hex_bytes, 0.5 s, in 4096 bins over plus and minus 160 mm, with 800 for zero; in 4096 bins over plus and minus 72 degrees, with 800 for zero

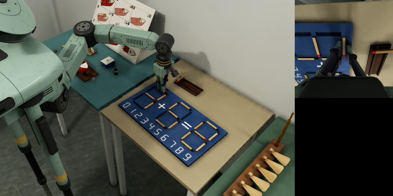R 76 961 1044, 0 100 0, 75 0 66, 11. Base. Camera 991, 0 71 71, 100 0 0

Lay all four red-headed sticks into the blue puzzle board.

8008087508007FF85AE02800800800
